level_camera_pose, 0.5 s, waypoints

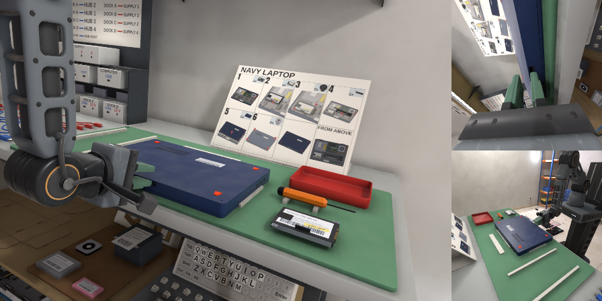R -135 213 533, 45 26 86, -12 97 -23, 17. Base. Camera 257, 3 27 96, 99 -12 0
R466553383545526586488597477017 B500500500

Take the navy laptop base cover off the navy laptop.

R467552384545526586488597477016
